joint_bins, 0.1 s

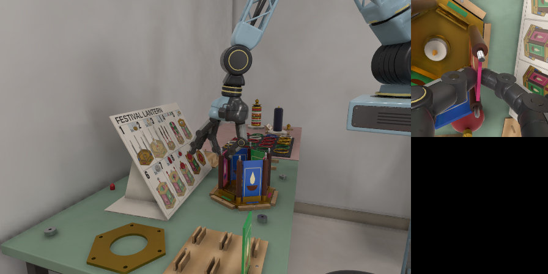R joints -44 31 -5 125 0 18 25, 493 332 133, 10 2 -99, 97 24 11, 2, tips 0 -15 175, 30 95 176, 0 10 178, -30 97 176. Torso joints 567. Camera 88 1027 357, 55 -81 -21, -82 -57 0

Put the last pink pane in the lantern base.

128 126 128 128 128 129 128 4 128 127 128 128 128 128 128 129 128 128 128 128 128
